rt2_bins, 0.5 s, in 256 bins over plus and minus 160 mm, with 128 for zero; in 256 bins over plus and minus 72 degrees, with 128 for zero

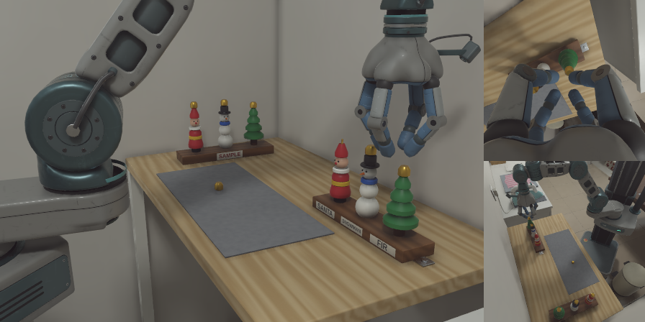R 457 -477 170, 0 0 -100, -94 33 0, 29, tips 0 -25 156, 23 0 156, 0 23 156, -23 0 156. Camera -289 -586 370, 85 43 -30, 44 -90 -2

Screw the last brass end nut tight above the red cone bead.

0 152 212 124 128 129 199 220 128 125 131 137 128 133 128 137 132 120 128 132
